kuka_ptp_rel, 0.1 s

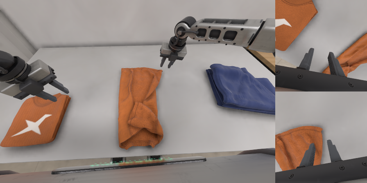R joints 89 39 -101 82 -92 67 55, 548 -192 893, 17 10 -98, -17 -98 -12, 33. L joints 78 81 -76 132 -89 80 83, 337 268 962, 11 -18 -98, 53 -82 21, 39. Torso joints 410. Base. Head -4 55. Camera 112 -5 1272, 57 -4 -82, -7 -100 0

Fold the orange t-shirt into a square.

R: PTP_REL {A1 -0.83, A2 -0.87, A3 -0.21, A4 -1.12, A5 -0.66, A6 -0.77, A7 1.38}
